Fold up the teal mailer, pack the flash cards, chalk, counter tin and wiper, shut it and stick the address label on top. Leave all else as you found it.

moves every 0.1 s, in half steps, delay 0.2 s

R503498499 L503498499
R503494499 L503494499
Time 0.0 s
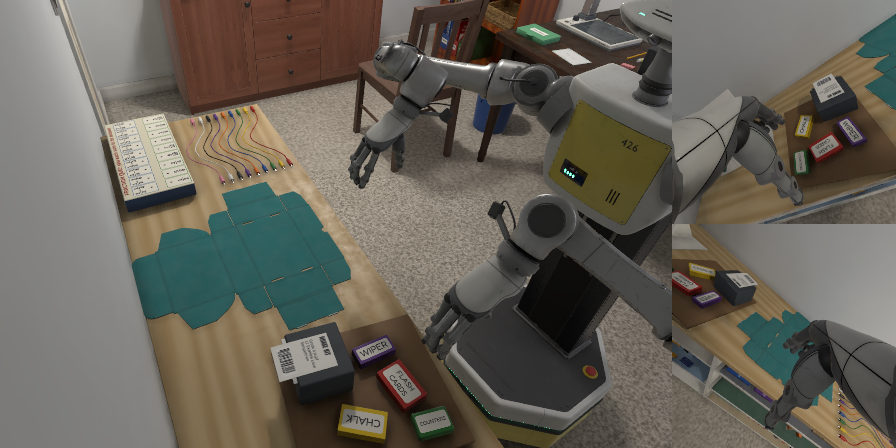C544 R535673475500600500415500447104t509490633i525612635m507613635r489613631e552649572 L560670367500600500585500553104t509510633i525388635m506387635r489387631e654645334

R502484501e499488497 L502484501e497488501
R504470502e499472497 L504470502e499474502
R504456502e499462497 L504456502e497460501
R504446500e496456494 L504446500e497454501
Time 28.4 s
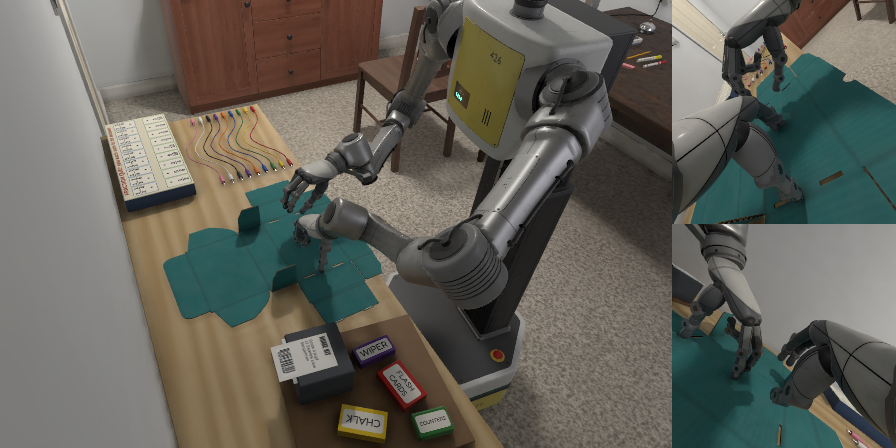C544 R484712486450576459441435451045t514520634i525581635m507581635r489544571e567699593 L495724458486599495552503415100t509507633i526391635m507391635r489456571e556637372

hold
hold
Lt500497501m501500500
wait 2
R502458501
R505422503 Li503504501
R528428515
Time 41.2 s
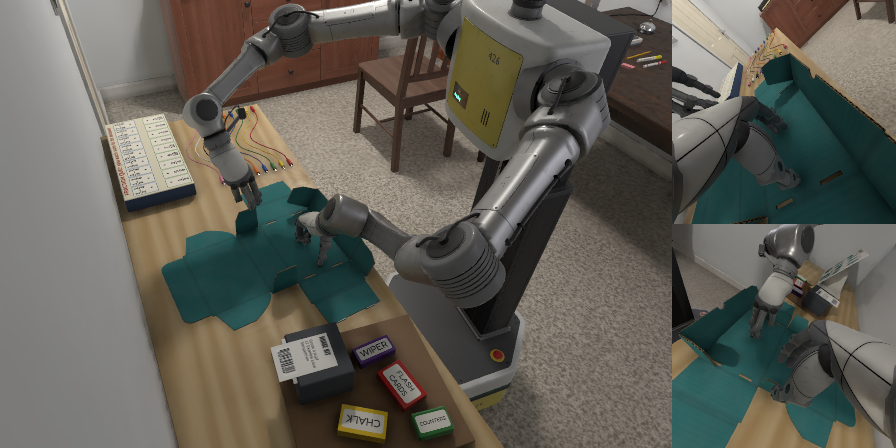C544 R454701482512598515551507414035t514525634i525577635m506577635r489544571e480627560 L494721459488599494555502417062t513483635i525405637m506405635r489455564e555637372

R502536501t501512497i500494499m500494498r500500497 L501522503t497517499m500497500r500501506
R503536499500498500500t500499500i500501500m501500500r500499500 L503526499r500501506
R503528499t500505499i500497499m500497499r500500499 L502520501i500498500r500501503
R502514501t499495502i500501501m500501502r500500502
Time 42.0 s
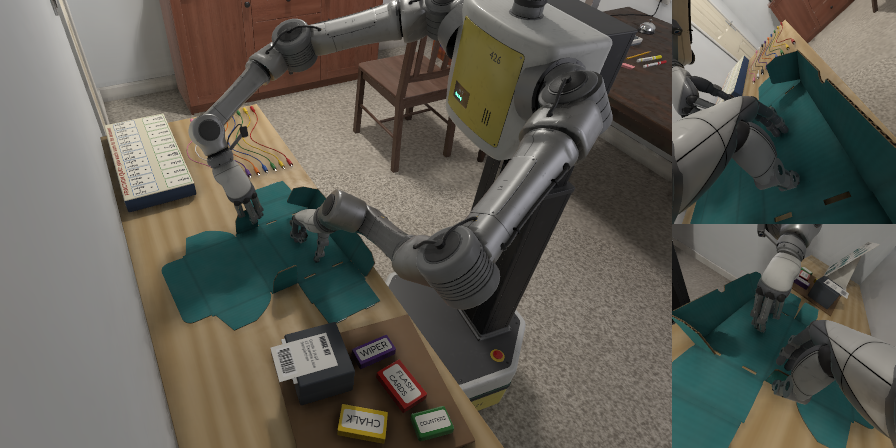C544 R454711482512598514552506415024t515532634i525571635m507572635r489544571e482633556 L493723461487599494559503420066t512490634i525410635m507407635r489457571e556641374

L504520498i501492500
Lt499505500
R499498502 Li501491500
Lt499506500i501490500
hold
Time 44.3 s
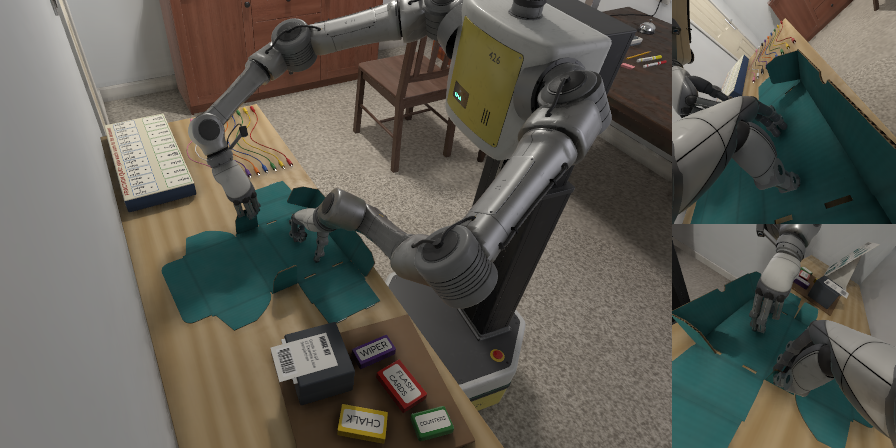C544 R454711482512598514552506415000t517542634i525556635m507556635r489544569e482633557 L492723462488599493560502420072t512493634i526402635m507407635r489457571e555641375

R523494516482500529500t503527488r500500497 Li500510500
R524496514481500531500t503527488i498488495r500501497 Lt499505500
R523498512480500533500t503527488r500501497 Lt499503501i499509501
R523500512480500533500t503527487r500501497 Lt500502501i499509501
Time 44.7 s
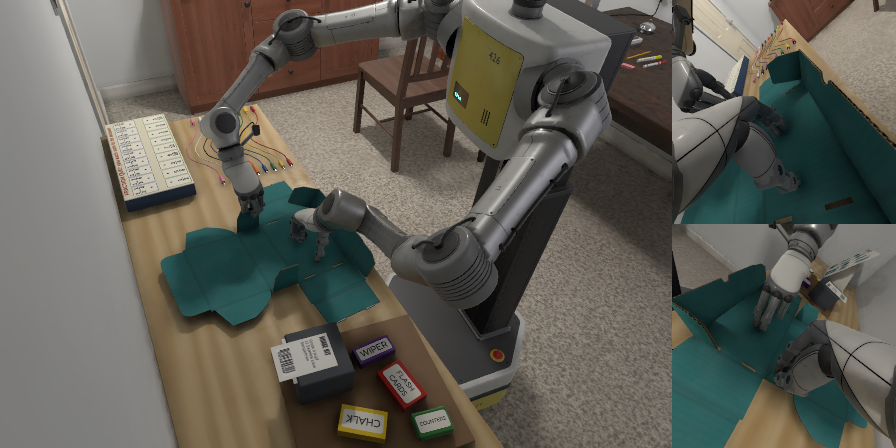C544 R456711483496600506551507414000t517542634i524556635m510556635r489544565e482630569 L492723462488599494559502420073t511494634i526404635m507407635r489457571e555641374

R525502513481500531500t503527487
R525506513481500531500t503528487r500501498 Lt500501499i499509500
R525510513481500531500t503527487m496485491
R525512513481500531500t503528487i498489495r500502499 Lt500500499
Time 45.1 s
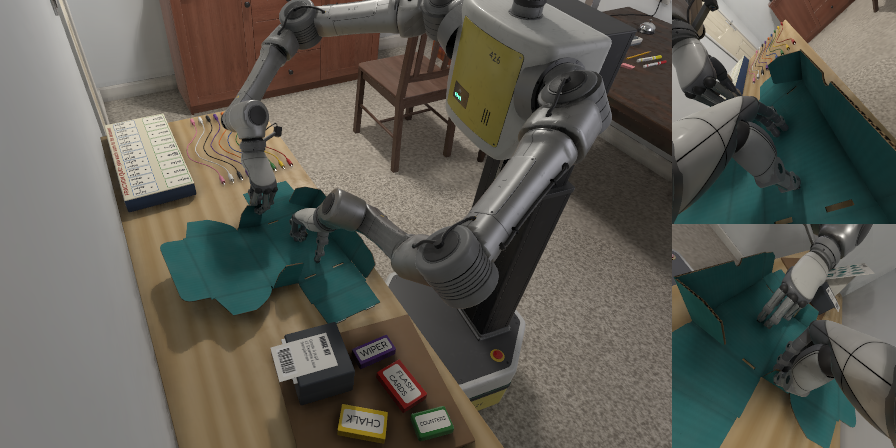C544 R460711485470595490549507413000t517542634i525556635m509556635r489545562e487628586 L492723462488599494559502420072t511494635i526406636m507407635r489457571e555641374

R525516513481500531500t503528487 L505520491498498499500
R522520513483500532500t503528488m499486492 Lt500499500
R523524512485498528500t503528487i497490496e514514523 Lt500498500i498510500
R526528511487498522500t503528487e528548531
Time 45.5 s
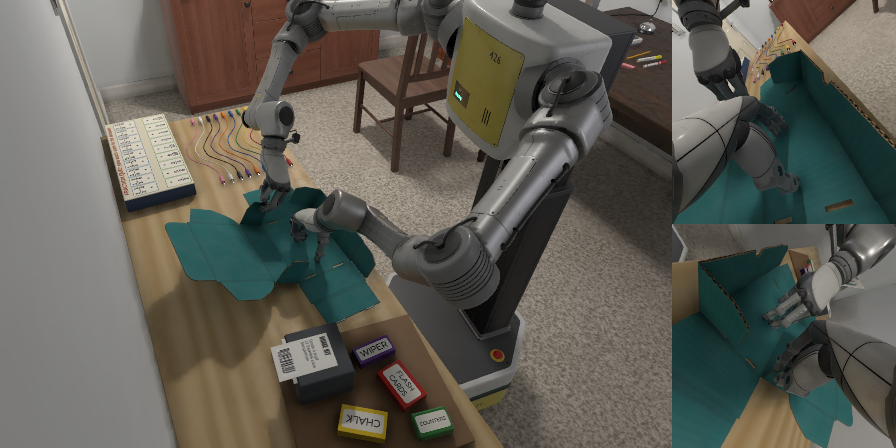C544 R464712487449583478547505412000t517542634i526555634m506555635r489547560e489626593 L492723462487599494559503419073t511495634i526405635m507407635r489457571e555642374

R526534516492500514500t503528487i497491496e532558531 Lt500497500
R521540515496502507500t503528487e529554522 Lt500497501i499510500e499504502
R519546511500500504500t503529487 Lt501496501
R515548507501500503500t503529487i497489495m496488494 Li500510500
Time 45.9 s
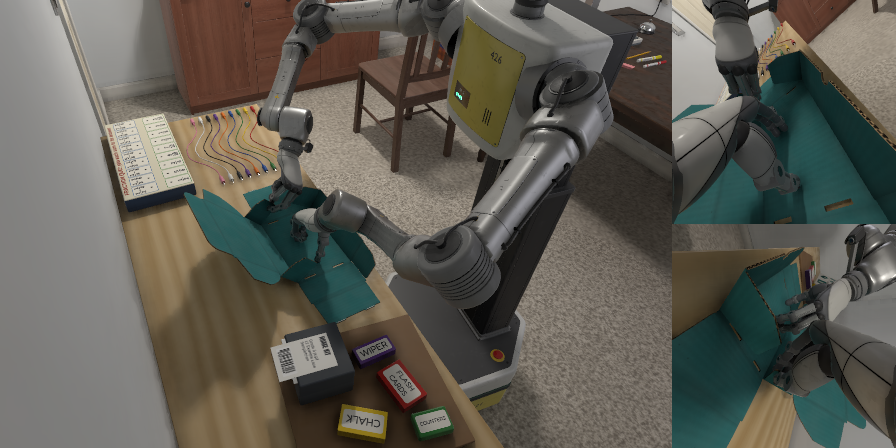C544 R468714490438573470547504412000t517541634i526555634m509555634r489547560e494633599 L493723462487599494559503419072t511494633i525406635m507407635r489457571e555642374

R507546504499502502500t503529487 Li500510500
R503540502500502500500t503529487 Lt501495500
R498526499509502489500t503529487m502487493
R494518499520502479500t503529487m503488494e448444450
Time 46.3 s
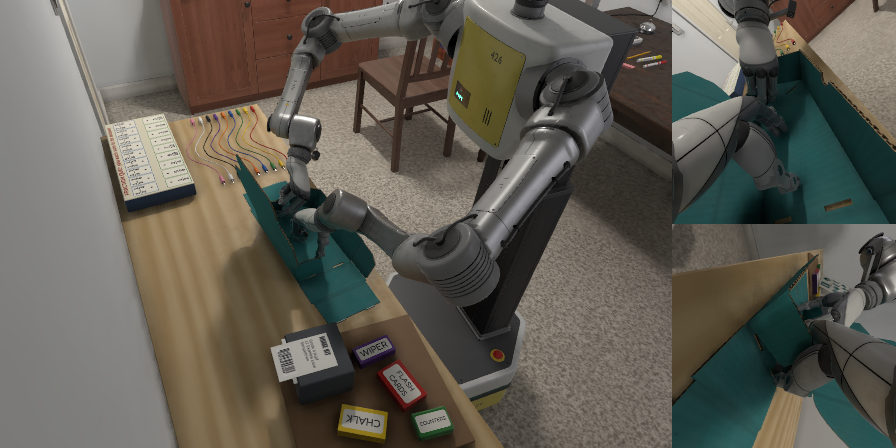C544 R472722492436570469547504412000t517541634i525554634m502555634r489547560e500644602 L493723462487599494559503420071t511494634i525406635m507407635r489457571e555641375

R492518498524504472500t503529487 Lt501494500
R492516498524504472500t503529487 Lt501494501
R489516498524504472500t503530487
R489514498524504472500t503530487e478486459 Lt501494501
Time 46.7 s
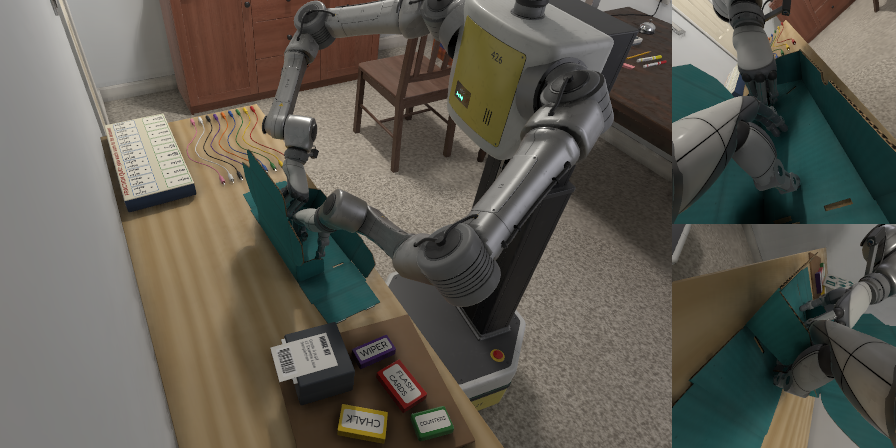C544 R472722491444579477547507412000t517540634i524552633m502554633r489547560e492634595 L493723462487599494560503420071t511494634i525406635m507407635r489457571e555641374

R490514501524504472500t503530487e485500463
R491514499522504471500t503530487e488510462 Lt501494500
R489512498522504471500t503530487e488508462
R491510499523504474500t503530487e489510461 Lt501493500
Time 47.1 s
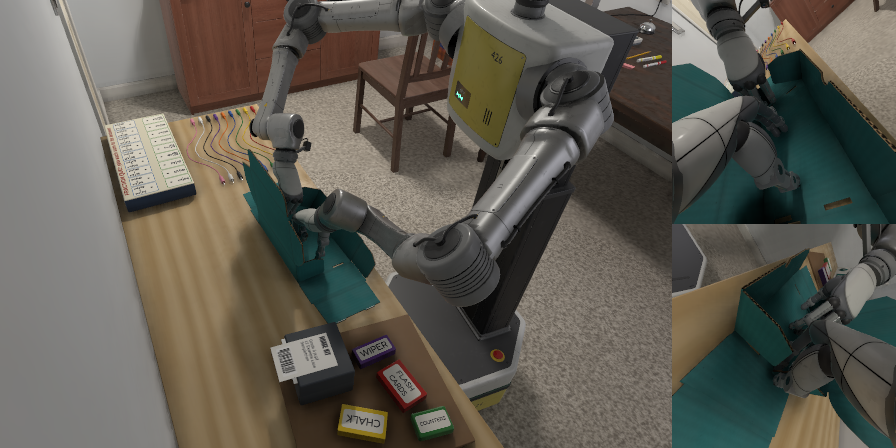C544 R471722491460591492548513413000t517540634i525553634m502554634r489547560e487628587 L493723462488599494560502420070t511493634i525407635m507407635r489457571e554640375

R493510500515504483500t503530487e493510473
Rt503529487i497490495
R495510504t503529487 Li500509501
Rt503529487i497489495
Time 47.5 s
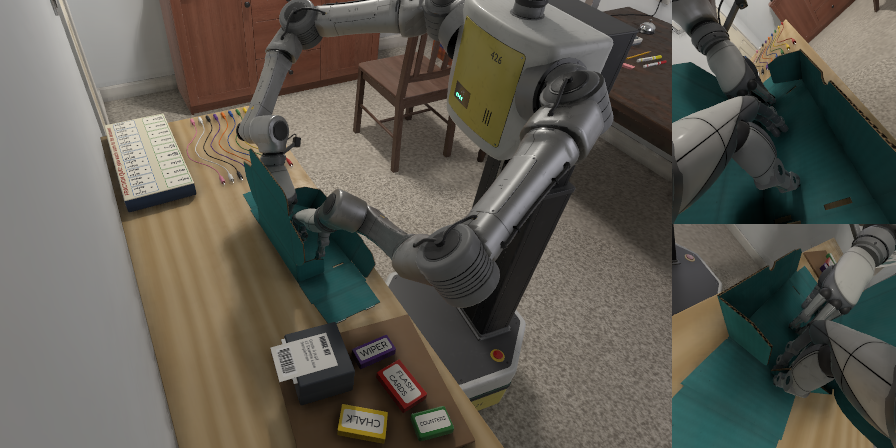C544 R471723490476597505549516414000t517540634i525554634m502555634r489547560e485629580 L493723462488599494560502420070t511493634i525407635m507407635r489457571e555640374

Rt503529487 L503512495t501495500i500507500m500502500
Rt503529487 L501482494t501494500m500505500
Rt503529487 L500442496t501492500i500510499m500508500
Rt503529487 L502410501i500504500m500510500
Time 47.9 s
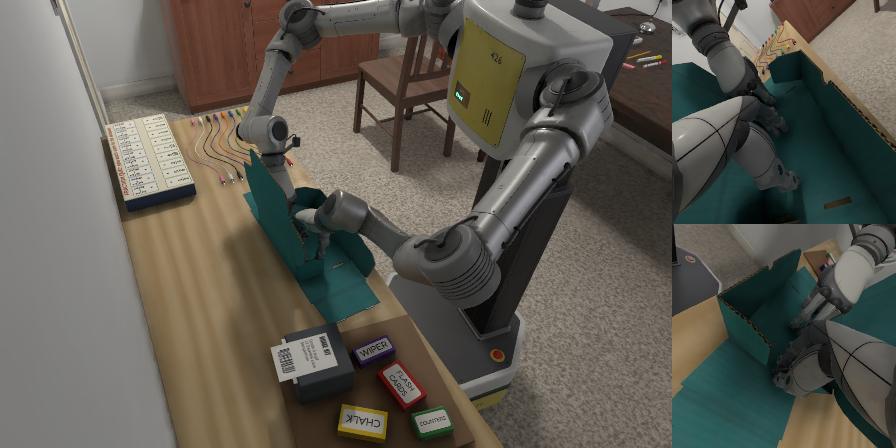C544 R471723490476597505549516414000t517540634i524554634m502555634r489547560e485628580 L493723461488599494560503420066t512490634i525409636m507408635r489457571e555639374

Rt503529487 L509406501502500501500t501496500i500505500m500505500
Rt503529487 L528420496510496506500t501497500i500503500m500504500
Rt503529488 L548436490518490513500t501496500
Rt503529488 L565462485525486517500t500499500m500500501
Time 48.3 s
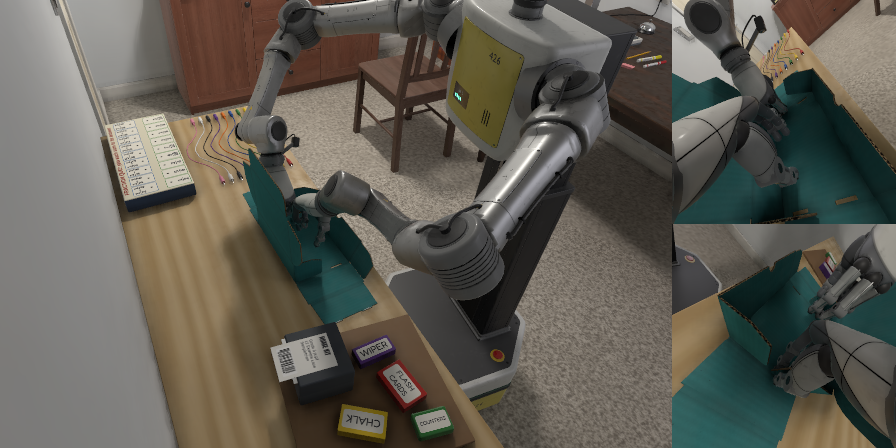C544 R470723491476597505549516414000t517540634i524554634m502555634r489547560e485628580 L493708461487599494560503420051t513484634i525417635m507417635r489457572e554629370

Rt503529488 L572484485528486519500t501489499i500506500m500505499r500500498
Rt503529487 L575494484528486519500t500499500i501500500m500501500r501500500
Rt503529487 L574496486530484520500t500496500i500501500m500502500r501500500e647590481
Rt503529487 L574498486530484520500t499504500i500497500m500498500r500500501
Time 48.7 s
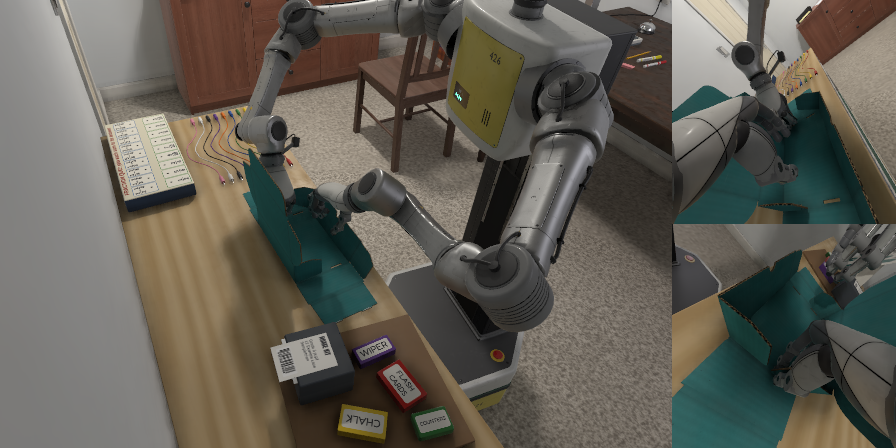C544 R470723490476597505548516414000t517540634i524554634m502555634r489547560e485628580 L507697459474596511566526429040t514477634i525422635m507420635r489457571e582644359

Rt503529487 L575498487529484522500
Rt503529487 L576502487529484522500m500499500
Rt503529487 L571514487529486522500
Rt503529487 L557542490523488516500
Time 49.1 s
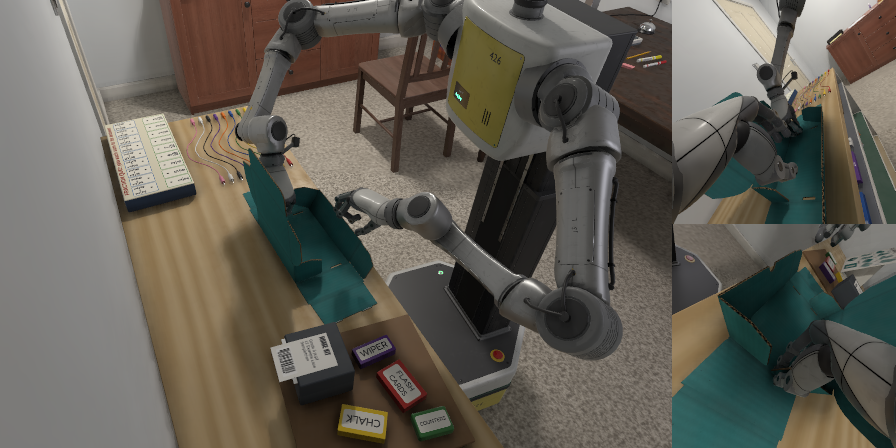C544 R470723490476597505548516414000t517540634i524554634m502555634r489547560e485628580 L522695456457587526567550445044t514480634i526419635m507419635r489457571e618662361

Rt502529487 L542572493514492511500
Rt502529488 L520586494508496507500
Rt502529487 L502580489503502502500
Rt502529487 L482538475500512500500
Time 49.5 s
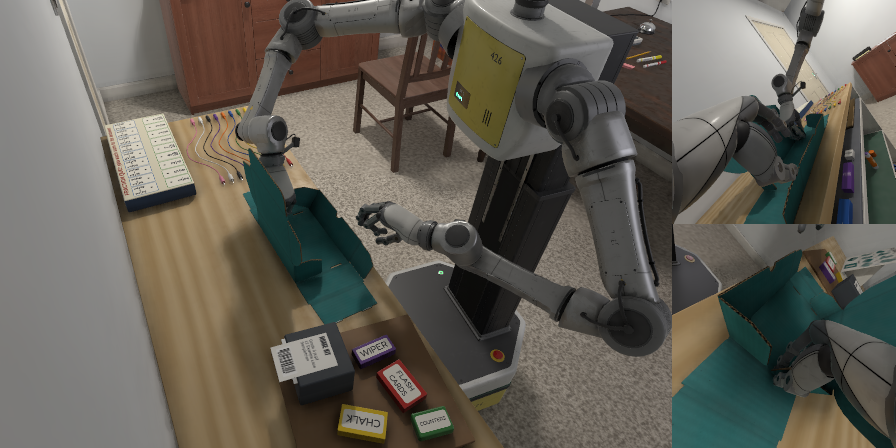C544 R470723490476597505548516414000t517540634i524554634m502555634r489547560e485628580 L532705455447577535565564458045t514480634i526419635m507419635r489457571e647678380

Rt502529487 L467494461500522500500
Rt502529488 L455470466500528500500
Rt502529487 L446466481500530500500
Rt502529487 L441470504498530499500
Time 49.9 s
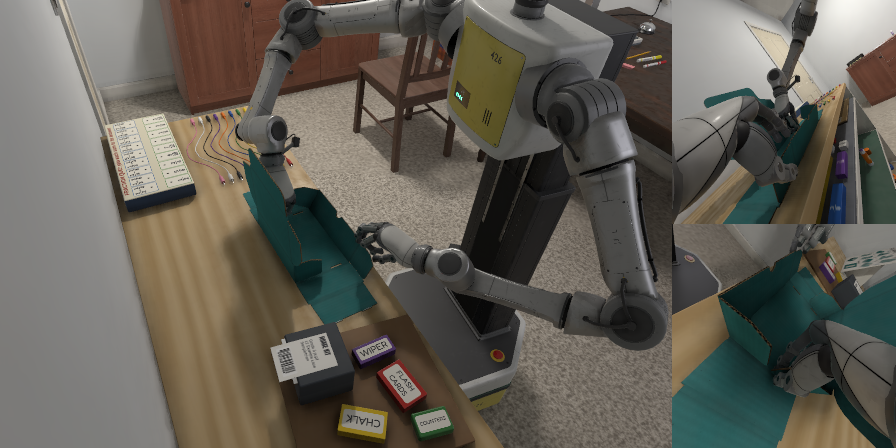C544 R470723490476597505548516414000t517540634i524554634m502554634r489547560e485628580 L528710449450576541559565451045t514480634i526419635m507419635r489457571e638673372

Rt502529487 L442474523499528497500t500498500
Rt502529487 L448480539500522500500
Rt502529487 L457490551500516500500
Rt502529487m503490495 L473500563t501496500
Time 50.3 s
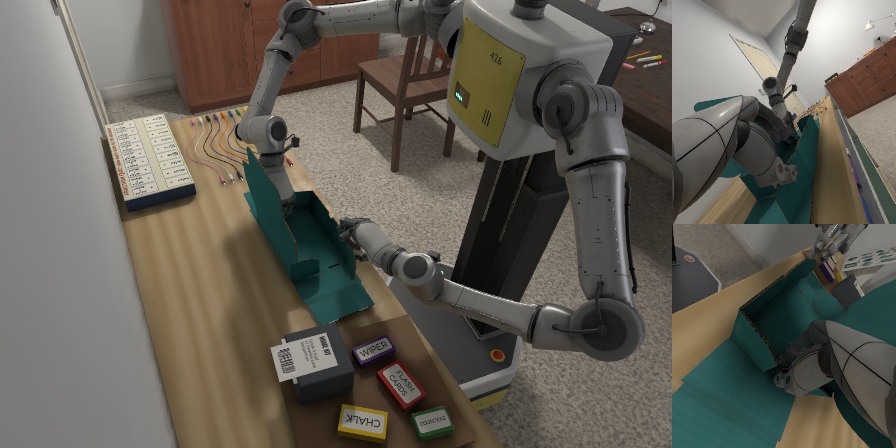C544 R470723490476597505548517414000t517540634i524554634m502553634r489547560e485628580 L516705451460577550548564440047t513482634i526419635m507419635r489457571e614666364

Rt502529487 L487508567
Rt502529487m503491495 L506516564t500498501
Rt502529487 L516514554
Rt502529487 L510480522t500501500
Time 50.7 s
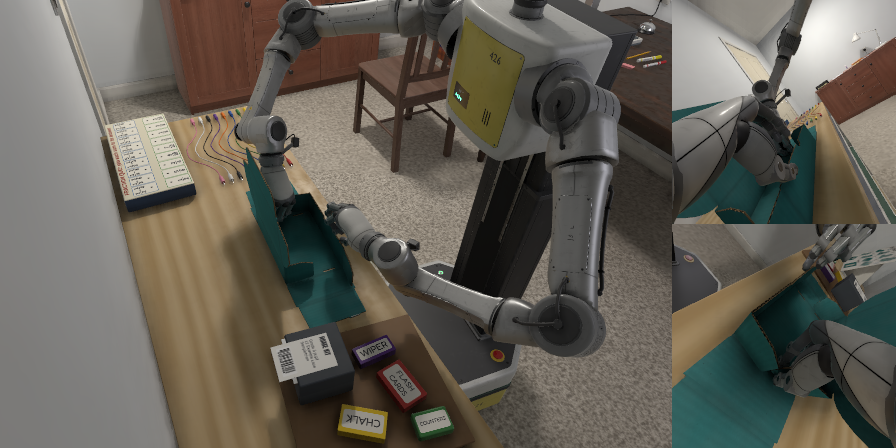C544 R470723490476597505548516414000t517540634i524554634m502553634r489547560e485628580 L511706464463577552545564438043t514478634i526419635m507419635r489457571e604670368

Rt502529487 L499442490
Rt502529487 L495430462
Rt502529487 L500440446497500501500t500501500
Rt502529488 L506462440490500501500
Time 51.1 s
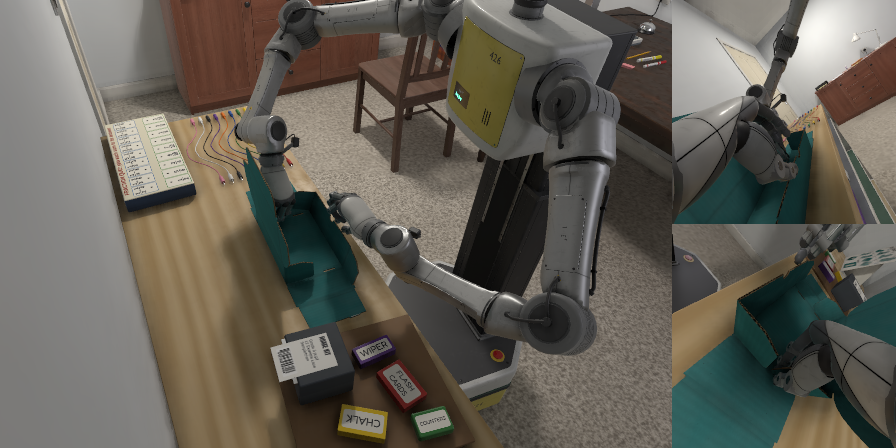C544 R470723490476597505548516414000t517540634i524554634m504553634r489547560e485628580 L512699466463577552545564438044t514479634i526419635m507419635r489457571e602664364

Rt502529488 L506484443479498499500
Rt502529488 L503498460471498499500
Rt502529487 L499502478467498501500
Rt502529487 L497504486464496502500
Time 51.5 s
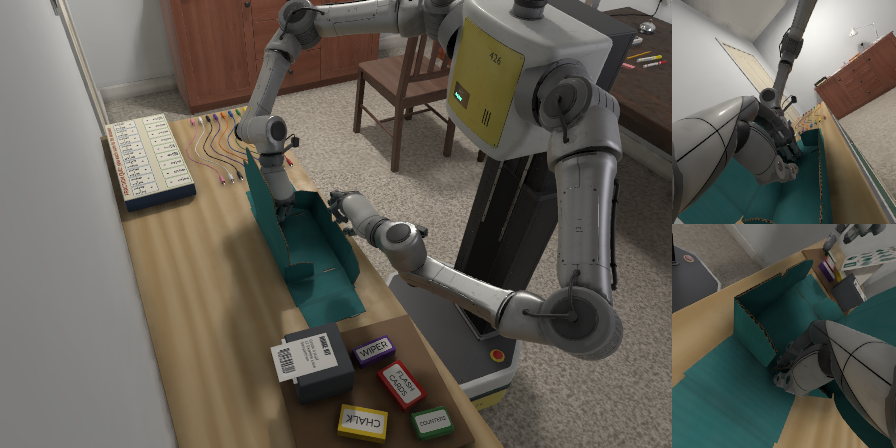C544 R470723490476597505548517414000t517540634i524554634m504553634r489547560e485628580 L513693454462582543546557432044t514480634i526419635m507419635r489457571e601647355

Rt502529487 L496502491465496500500e418390488
Rt502529487 L495502492465496500500e408388501
Rt502529487 L494504494463498499500e407398514
Rt502529487i499489495 L494504494463498499500e408404524
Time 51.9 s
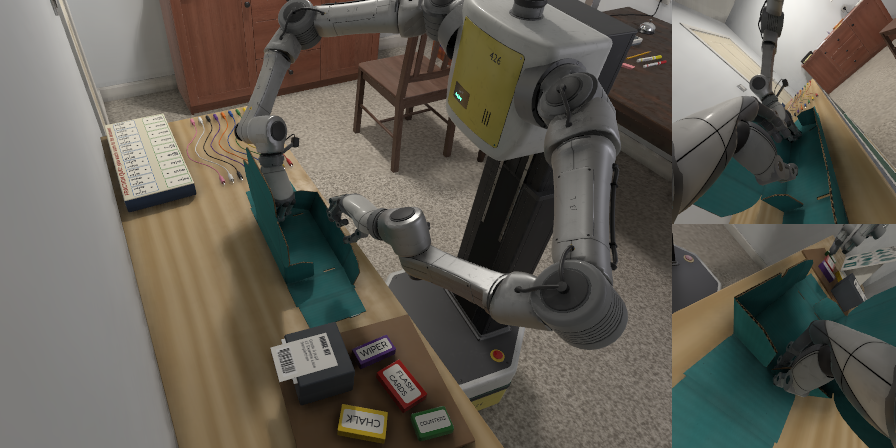C544 R470723490476597505548517414000t517540634i524554634m504553634r489547560e485628580 L512694450461590520547539421045t514480634i526419635m507419635r489457571e586626352

Rt502529487i498489495 L496504495463496499500e413418532
Rt502529487i498489495m502491495 L496504495463496499500
Rt502529487i497490495 L496506495463496499500
Rt503529487m501490495 L495506497463496499500e420446552
